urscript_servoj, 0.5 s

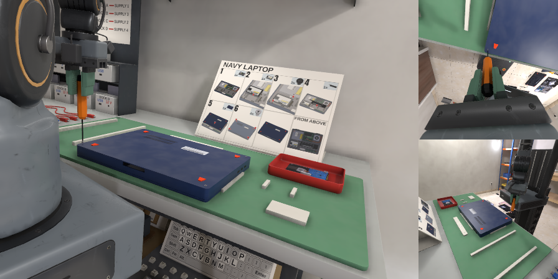R joints -48 12 120 0 48 -168, 311 279 166, 1 0 -100, 59 -81 0, 18. Torso joints 540. Base. Camera -9 -317 257, 78 57 -27, 61 -78 12
servoj([-0.8391, 0.2083, 2.0976, -0.0015, 0.8293, -2.9280])
rq_move(207)
set_torso([0.540])
set_base([0.000, 0.000, 0.0000])

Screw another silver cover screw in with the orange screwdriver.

servoj([-0.8396, 0.2136, 2.1008, -0.0013, 0.8205, -2.9276])
rq_move(232)
set_base([0.000, 0.000, -0.0001])
